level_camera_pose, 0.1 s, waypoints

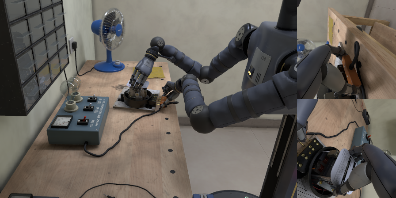R -30 535 1216, -42 90 9, -17 2 -98, 85, tips 15 -7 125, 21 92 125, 4 94 125, -13 95 121, -28 91 108. L 95 610 1198, -64 76 12, -17 1 -99, 82, tips 16 2 125, 24 -95 125, 7 -95 125, -10 -43 56, -22 -42 51. Camera 646, 1 45 89, 100 -3 0
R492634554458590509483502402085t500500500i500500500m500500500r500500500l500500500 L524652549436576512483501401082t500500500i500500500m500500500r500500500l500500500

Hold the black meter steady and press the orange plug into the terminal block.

R492634554458591507482500402070t510550499i499478501m499486498r500493501 L522652550436576512483500401067t503451494i498528500m499525497
